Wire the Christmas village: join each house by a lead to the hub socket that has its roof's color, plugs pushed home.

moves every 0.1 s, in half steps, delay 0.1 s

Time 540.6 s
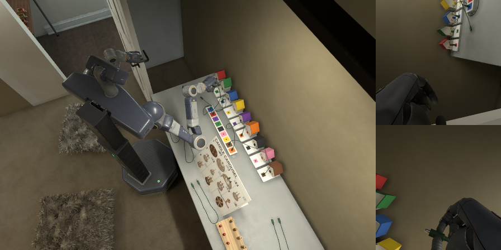C564 R538819467563577496545468584000t518535606i519556608m506545563r490543556l478542551e503830382 L406814531504577564400500507012t518472606i518435607m507456575r490459566l479461559e343842504

R533600437469542494500e486518499
R531602439470540496500e484518499
R531604439470540496500e484518503
R529606440472538496500e484518505
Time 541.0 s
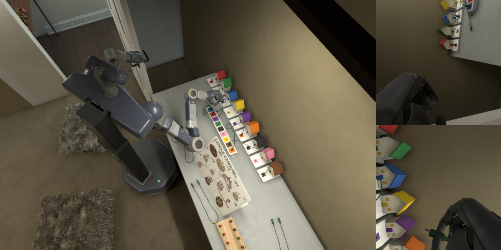C564 R545841452559570459568485572000t518535606i519556608m506545563r490543556l478542551e499835381 L406814531504577564400500507012t518472606i518435607m507456575r490459566l479461559e343842504

R528610442474536496500e485518507
R526608444476532498500e485518511
R520602450480528498500e485518515
R512582467486520499500e489514515
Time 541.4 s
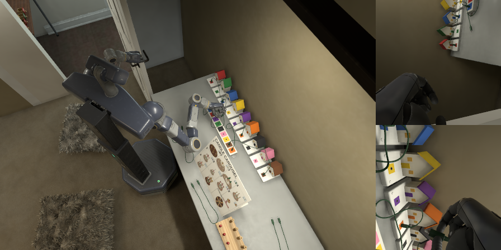C564 R551864439545558433585495553000t518535606i519556608m506545563r490543556l478542551e495839382 L406814531504577564400500507012t518472606i518435607m507456575r490459566l479461559e343842504

R505558484492510499500
R502532494t501509496i502491495
Rt500505498i501494497
Rt500504498i501495497
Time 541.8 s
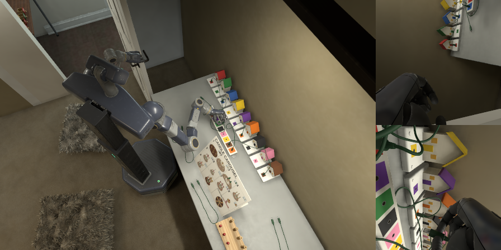C564 R552874435541554426588497547000t518535606i519556608m506545563r490543556l478542551e493841384 L406814531504577564400500507012t518472606i518435607m507456575r490459566l479461559e343842504

hold
hold
hold
hold
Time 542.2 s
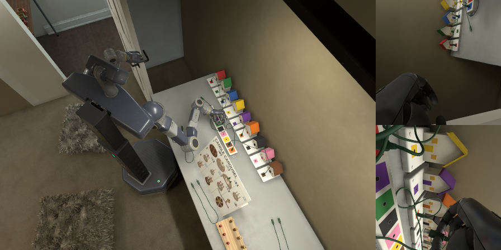C564 R552874435541554426588497547001t518534607i519556608m506545563r490543556l478542551e493841384 L406814531504577564400500507012t518472606i518435607m507456575r490459566l479461559e343842504

R500500500
hold
R500500498
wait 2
R496524498500500502500
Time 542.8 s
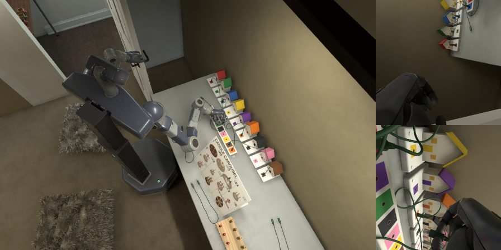C564 R552874435541554427588497547001t518534607i519556608m506545563r490543556l478542551e494841384 L406814531504577564400500507012t518472606i518435607m507456575r490459566l479461559e343842504

R494546496i501496498m500500501r500500501l500500501
R494560496498500504500
R496562496r500499501l501499501
R496550498t501504498m500500501r500499501l501499501
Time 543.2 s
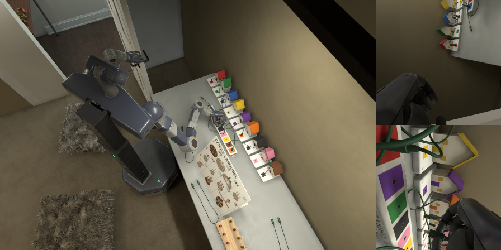C564 R551884435539554426588500547001t518534606i519556608m506545564r490543557l478542551e491843385 L405814531504577564400500507012t518472606i518435607m507456575r490459566l479461559e343842504

R496534498m500500501
R498516498r500500501l500500501
R500506498
Ri500497498m500500501
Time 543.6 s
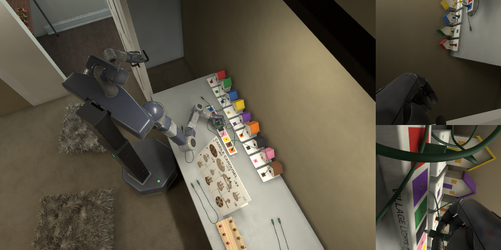C564 R551890435540554426588500547001t518534606i519556608m506545565r490542558l478541552e490844386 L405814531504577564400500507012t518472606i518435607m507456575r490459566l479461559e343842504

hold
hold
R498506500
R500512500
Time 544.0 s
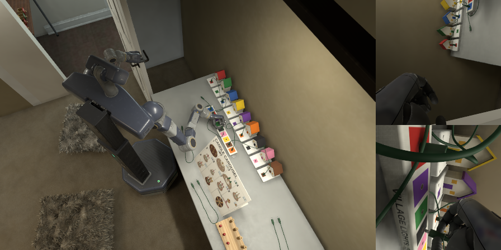C564 R551890435539555426588500547001t518534606i519556608m506545565r490542558l478541553e490844386 L405814531504577564400500507012t518472606i518435607m507456575r490459566l479461559e343842504

R500512500
R500508500e508494499
hold
R498504498
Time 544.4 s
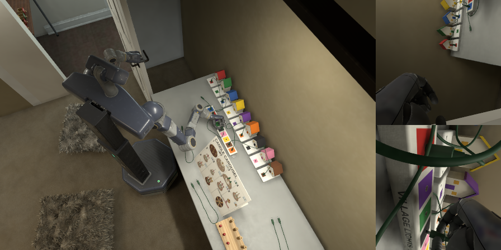C564 R551892435539555426588500547001t518534606i519557608m506545565r490542558l478541553e490844386 L405814531504577564400500507012t518472606i518435607m507456575r490459566l479461559e343842504

Rt501505498i501495498
Rm500500499r500500499l501500499
R498502500502498502500t501507497i501494497m500500498
R498502500510498505500i501493496r500501498
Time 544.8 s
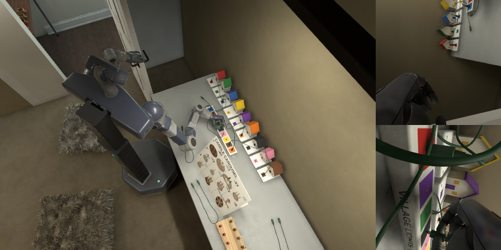C564 R551892435539555426588500547001t518535606i519556608m506545565r490542558l478541552e490844386 L405814531504577564400500507012t518472606i518435607m507456575r490459566l479461559e343842504

R498502500521500508500t501508497l500501499
R496502502527500510500
R496502502527500508500m500501499
R496504500521500506500
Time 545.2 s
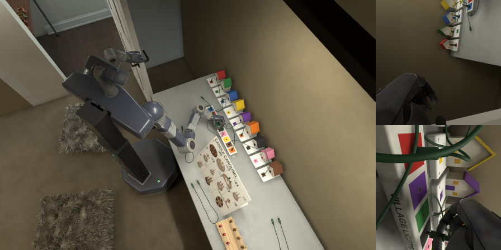C564 R551892435536568436588498547001t518535606i518557608m506545563r490543556l478542551e487845381 L405814531504577564400500507012t518472606i518435607m507456575r490459566l479461559e343842504

R496504500514500505500
hold
R498504500
hold
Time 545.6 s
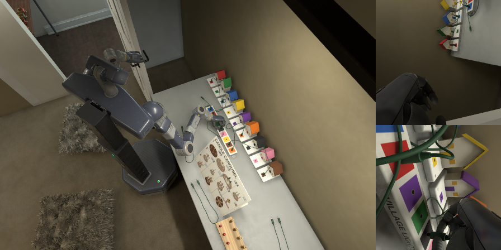C564 R550893436534574443588496547002t517535607i518557608m506546563r490543556l478542551e485845379 L405814531504577564400500507012t518472606i518435607m507456575r490459566l479461559e343842504

hold
hold
hold
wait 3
Rt501510495i502489494m500499501
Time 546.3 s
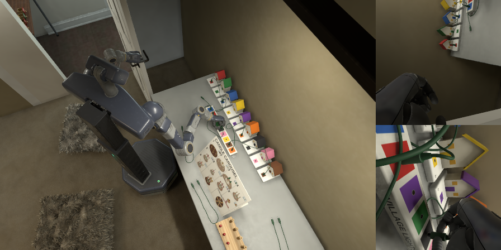C564 R550893436534574443588496547002t518535607i518557608m506546563r490543556l478542551e485845379 L405814531504577564400500507012t518472606i518435607m507456575r490459566l479461559e343842504

R498504498502500500500t502519489i504482488m500499502r500499501l500499501
Rt504527480i506475479
R498506498t505528479i507474478m500501500
R498510498500500498500m500500499r499501499
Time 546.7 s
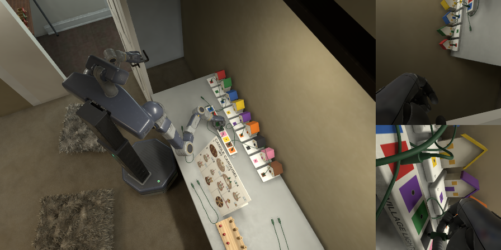C564 R550893436534575443588495547001t517535607i518557609m506545564r490542557l478541552e485845379 L405814531504577564400500507012t518472606i518435607m507456575r490459566l479461559e343842504

R496514500l500501499
R496516500502500496500i507473478m500500499
R496518498
R496522498502498498500
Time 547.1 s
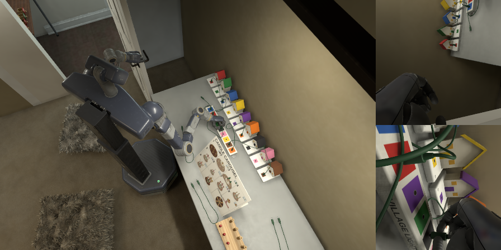C564 R550894436536575444588492547000t517536606i518558609m506545563r489543556l478542551e484846378 L405814531505577564400500507012t518472606i518435607m507456575r490459566l479461559e343842504

R496522500502498496500
R496518500
R496520500500500500500
hold
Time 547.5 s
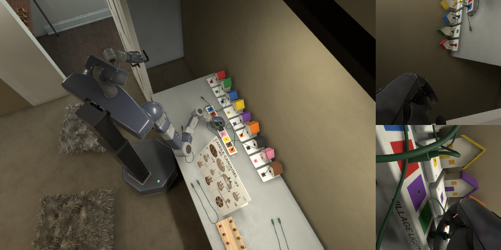C564 R550895436539574445587489547000t516537606i518558609m506545563r489543556l478542551e483846378 L405814530505577564400500507012t518472606i518435607m507456575r490459566l479461559e343842504

Rt505527479i507472476
R496520500500500502500
hold
hold
R498510502t506526481i507472477
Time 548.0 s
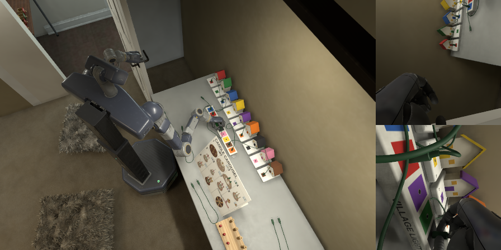C564 R550895436539574446588488547000t515537605i518559609m506545563r489543556l478542551e482846378 L405814531505577564400500507012t518472606i518435607m507456575r490459566l479461559e343842504

R498504502t505519488i505478484m500499502r500499502l500499501
R498502502t503505497i502494494m500498507r500499503l501498505
R498500502t502493501i500506498m500500508r500498509
R496498502t502490501i499509498m500501507r500498506
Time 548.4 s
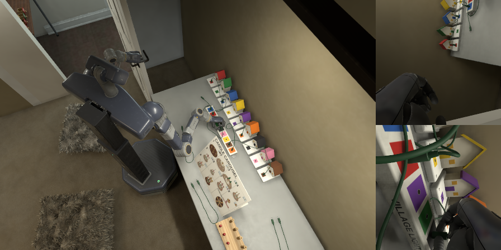C564 R550895436538575446588490547000t517536606i519559608m506543568r490542559l478540555e483846378 L406814531504577564400500507012t518472606i518435607m507456575r490459566l479461559e343842504

R492492505t501489501i498509499m500500507r500499505
R487480513t500495500i499505500r500500504l500500502
R480466526i500501501m500499502r500500504
R471452536t500501500i500499501r500500502e518496525
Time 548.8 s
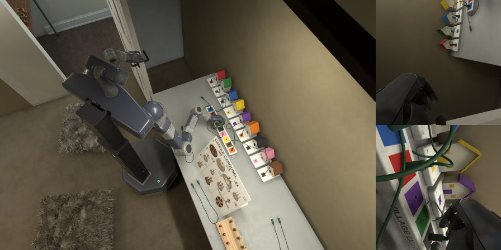C564 R547890440538574445588490547014t518527606i517567607m506543575r490541566l478540557e483846380 L405814531504577564400500507012t518472606i518435607m507456575r490459566l479461559e343842504

R465446545t500501500l501500501e523496532
R467452543l501500501e521496537
R471462536
R480472526
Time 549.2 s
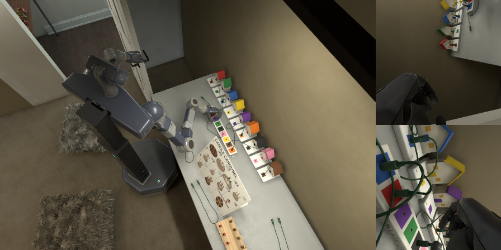C564 R541880449538574445588490547012t518528606i517566608m506543574r490541566l479540558e487846387 L405814531504577564400500507012t518472606i518435607m507456575r490459566l479461559e343842504

R487484515l500499501
R492494507
hold
hold
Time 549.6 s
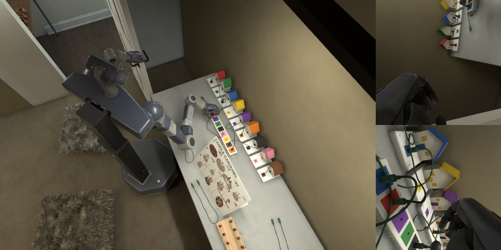C564 R539877451538574445588490547012t518528606i517566608m506543574r490541566l478539559e488846389 L405814531504577564400500507012t518472606i518435607m507456575r490459566l479461559e343842504

hold
hold
hold
R500504496
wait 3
R495472512510498505500i500499500
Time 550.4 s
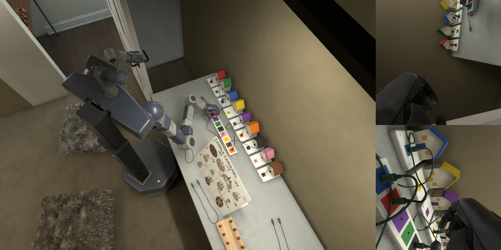C564 R539878451538574445588490547012t518528606i517566608m506543574r490541566l478539559e488846389 L405814531504577564400500507012t518472606i518435607m507456575r490459566l479461559e343842504

R490442527523496512500
R485424543536492521500e519488511
R482420556544490527500e523486516
R479432568551488532500e520490521
